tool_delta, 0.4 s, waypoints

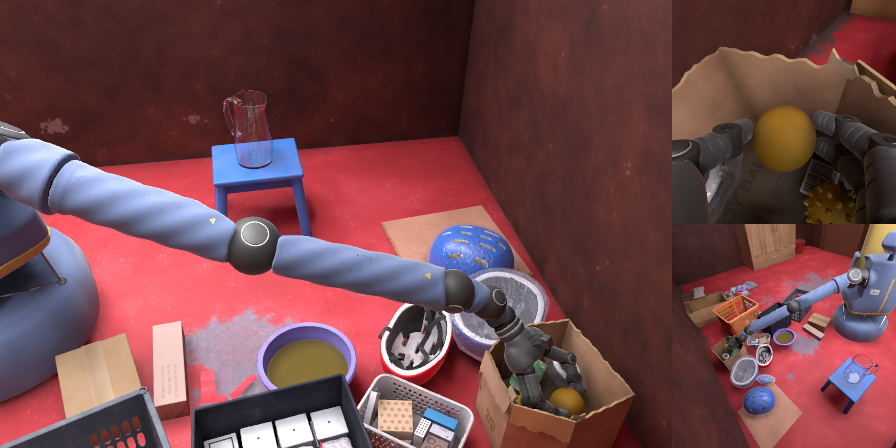R 482 1134 828, 62 60 -51, -71 15 -69, 61, tips 0 -43 177, 15 38 178, -15 44 178. Camera 1293, -1 62 79, 100 1 0

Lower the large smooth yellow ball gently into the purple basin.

R545499441500499498485t500508499i500497499m500490499
